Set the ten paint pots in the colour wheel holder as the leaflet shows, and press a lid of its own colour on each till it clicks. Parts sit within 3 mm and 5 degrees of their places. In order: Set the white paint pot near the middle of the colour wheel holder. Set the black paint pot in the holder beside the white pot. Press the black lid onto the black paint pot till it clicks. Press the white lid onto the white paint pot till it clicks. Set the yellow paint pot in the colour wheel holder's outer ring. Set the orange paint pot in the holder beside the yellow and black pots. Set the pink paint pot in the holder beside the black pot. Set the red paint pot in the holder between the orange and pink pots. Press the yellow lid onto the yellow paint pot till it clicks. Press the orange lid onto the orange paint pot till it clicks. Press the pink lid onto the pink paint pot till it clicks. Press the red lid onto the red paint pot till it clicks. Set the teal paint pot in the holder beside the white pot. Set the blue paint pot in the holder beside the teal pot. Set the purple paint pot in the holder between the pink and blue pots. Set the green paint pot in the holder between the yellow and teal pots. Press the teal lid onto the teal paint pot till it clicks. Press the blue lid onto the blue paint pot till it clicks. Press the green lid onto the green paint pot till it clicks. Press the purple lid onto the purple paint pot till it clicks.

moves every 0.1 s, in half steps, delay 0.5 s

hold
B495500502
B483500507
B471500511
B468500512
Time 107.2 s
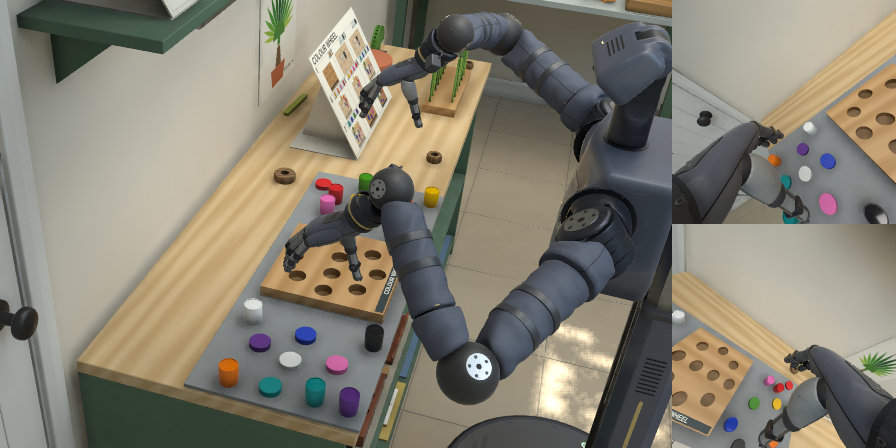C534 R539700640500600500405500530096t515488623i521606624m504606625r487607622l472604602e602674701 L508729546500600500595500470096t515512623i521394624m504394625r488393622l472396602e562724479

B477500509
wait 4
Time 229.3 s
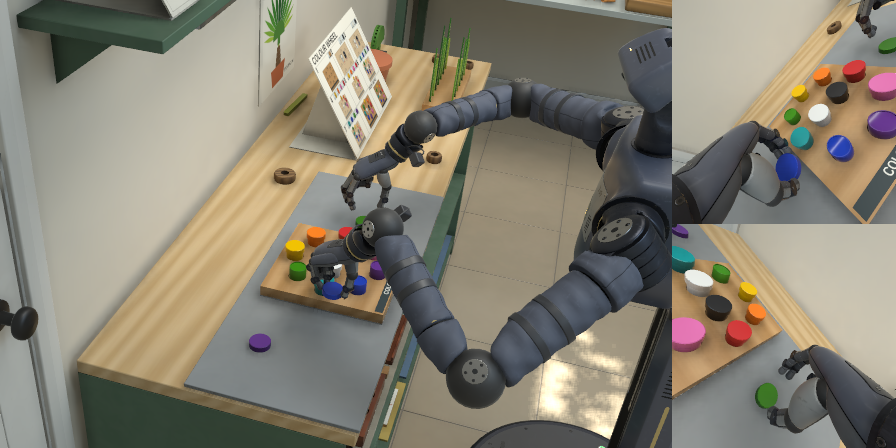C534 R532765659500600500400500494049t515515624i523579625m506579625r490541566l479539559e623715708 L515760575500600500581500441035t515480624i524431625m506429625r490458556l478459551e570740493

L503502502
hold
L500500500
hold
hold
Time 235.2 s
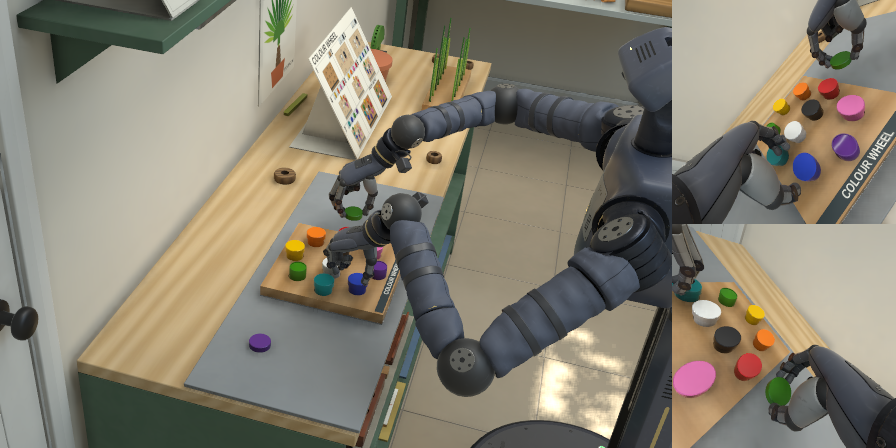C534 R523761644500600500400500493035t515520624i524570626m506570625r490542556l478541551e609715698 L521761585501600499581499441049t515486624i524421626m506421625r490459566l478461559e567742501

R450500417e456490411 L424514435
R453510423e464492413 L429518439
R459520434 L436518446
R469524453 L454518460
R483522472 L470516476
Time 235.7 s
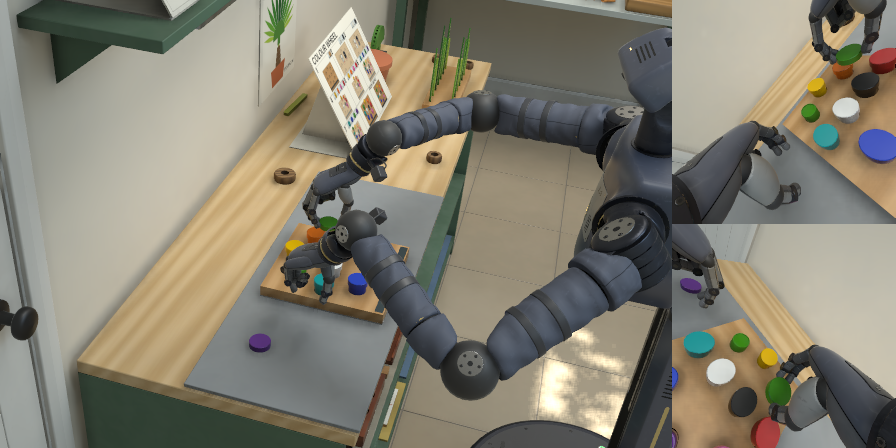C534 R508755622500600500400500493035t515520624i524570626m506570625r490542556l478541551e592712678 L500761567501600499581499441049t515486624i524421626m506421625r490459566l478461559e567737495

R493516487 L485510489
L495502497
hold
hold
hold
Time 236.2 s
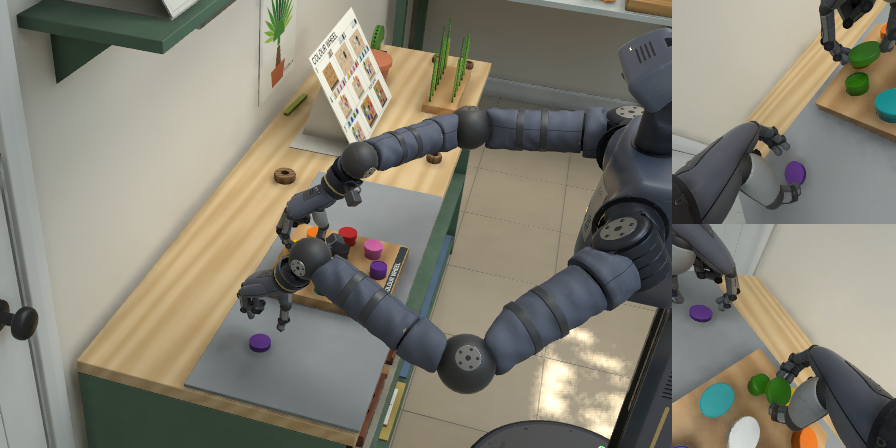C534 R496758603501600501400501493035t515520624i524570626m506570625r490542556l478541551e583712656 L482766552501600499581499441049t515486624i524421626m506421625r490459566l478461559e565734495

R499506490t501520496i498490497m500491497r500501500
R497514480t503534489i498482494m500484494r500500501l500500501e496496482
R498516483t505546480i497476491m499478490e494490483
R499512493t506546480r500501500e497492494 L501502498
R500514500t507547479i496476491m500477490l500500499 L502510501502500501500
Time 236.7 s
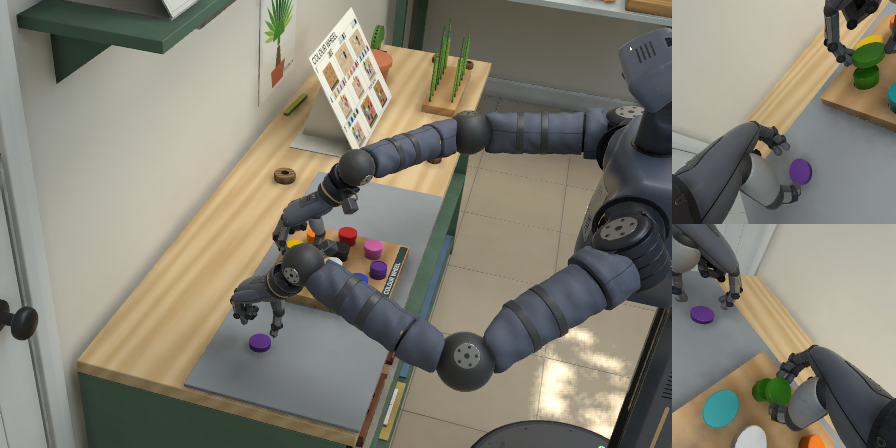C534 R496760601500600500400500493035t515520624i524570626m506570625r490542556l478541551e583713654 L480767550501600499581499441049t515486624i524421626m506421625r490459566l478461559e565734496

R501516503t507546480r500501499 L502522501
R500522500 L502532501
R500526500 L502538501
R500532500 L500534500
R501540503t508543483i497479493m498479492 L498528499
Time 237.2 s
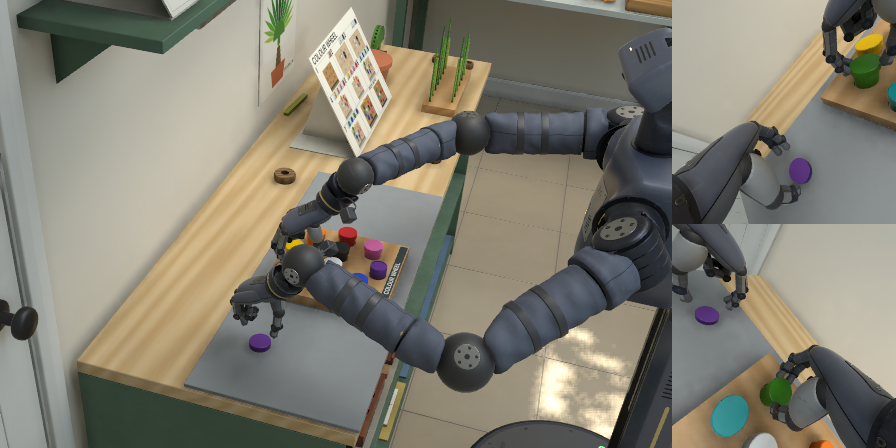C534 R495764598500600501400500493033t513521624i524569625m505569625r490543557l478541552e582712651 L480768550501600499581499441049t515486624i524421626m506421625r490459566l478461559e565734496

R501528503t507544482 L497518501
R501514503t507545481i497478493m498479492
R501512503 L496504500
R501512503
hold
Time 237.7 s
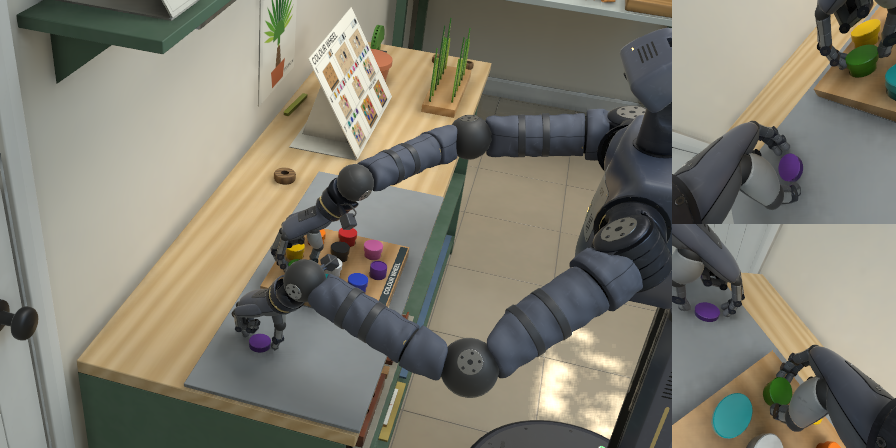C534 R495767598499600500400499493033t513520624i524568625m508569624r490543556l478541551e582714650 L480775550500600500581500441049t515486624i524421626m506421625r490459566l478461559e567738496

hold
Rt506544482
hold
L496502503
Rt507543483i497479493m498480492
hold
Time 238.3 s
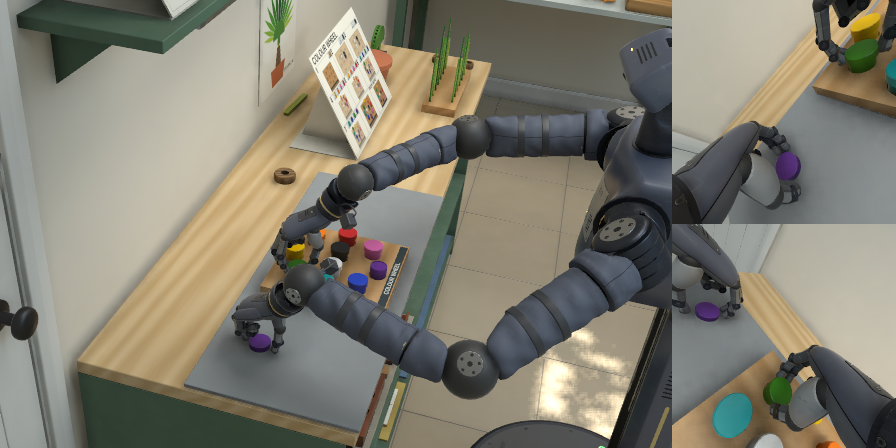C534 R495767598499600500400499493033t513521624i524568625m507570625r490543556l478541551e582714651 L480777550500600500581500441049t515486624i524421626m506421625r490459566l478461559e567739496

Rt507542483 L497502501
hold
hold
R497502501500500500500i496479493
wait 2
Li499500500
R500500500
hold
